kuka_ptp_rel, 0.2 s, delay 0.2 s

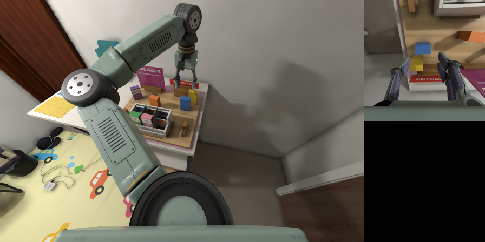R joints -47 105 73 93 73 106 145, 729 -20 163, 0 0 -100, 29 96 0, 63. Torso joints 578. Base. Camera 233 -1 501, 63 0 -78, 0 -100 0

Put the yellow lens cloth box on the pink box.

PTP_REL {A1 -0.05, A2 0.01, A3 -0.04, A4 0.05, A5 -0.02, A6 0.00, A7 0.00}
SET_base({forward 16.6, left -16.6, turn_left -0.11})
